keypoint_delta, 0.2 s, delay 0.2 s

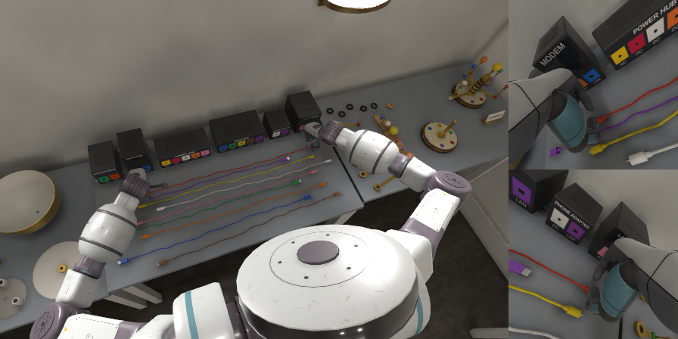R 354 1234 802, 12 99 -4, -28 8 96, 5, tips 24 40 133, 27 76 135, 8 55 93. L -380 1229 534, -6 99 -11, 40 -7 -91, 5, tips 24 -40 133, 27 -76 135, 9 -54 93. Base. Camera 1269, 6 88 47, 100 -7 0

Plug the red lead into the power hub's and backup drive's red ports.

R481530492500501497498501506t500500500i500500500m501500500 L511529504502499496499500505t500500500i500500500m500500500 B500500500
